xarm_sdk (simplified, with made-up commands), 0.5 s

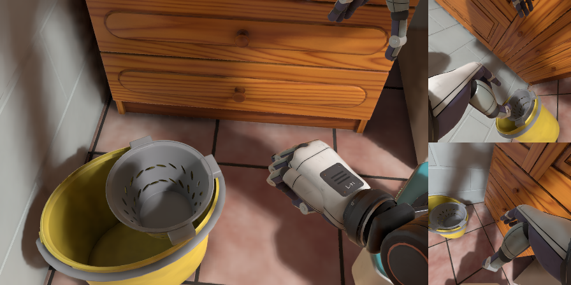R 286 38 581, -1 30 -95, 94 -32 -12, 93, tips 15 -10 122, 21 103 119, 4 105 123, -13 105 119, -28 101 98. L 253 257 484, 53 -3 -84, -80 29 -52, 27, tips 15 -16 122, 15 -79 123, 6 -36 87, -9 -32 79, -18 -33 70. Camera 117 579 1017, 38 -46 -80, -77 -63 -1
right.set_servo_cartesian([285.7, 38.0, 580.8, -173.1, -16.2, 69.2])
right.set_gripper_position(850)
right.move_thumb(14.8, -9.7, 122.0)
right.move_index(21.3, 103.4, 119.1)
right.move_middle(3.9, 105.1, 122.9)
right.move_ring(-12.6, 105.4, 119.5)
right.move_little(-28.4, 101.5, 98.4)
left.set_servo_cartesian([252.8, 257.3, 484.2, -148.4, 7.4, -105.3])
left.set_gripper_position(247)
left.move_thumb(15.1, -15.6, 122.2)
left.move_index(15.4, -79.1, 123.2)
left.move_middle(6.1, -36.1, 87.1)
left.move_ring(-9.1, -31.9, 78.7)
left.move_little(-18.2, -32.7, 70.3)

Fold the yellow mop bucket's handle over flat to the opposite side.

right.set_servo_cartesian([272.7, 21.5, 573.7, -166.0, -23.5, 55.6])
left.set_servo_cartesian([292.7, 258.8, 478.5, -131.5, 14.5, -112.7])
left.set_gripper_position(87)
left.move_thumb(15.0, -27.0, 122.2)
left.move_index(15.5, -65.0, 123.2)
left.move_middle(6.4, -36.4, 87.4)
left.move_ring(-9.2, -31.8, 78.1)
left.move_little(-17.4, -32.9, 70.3)
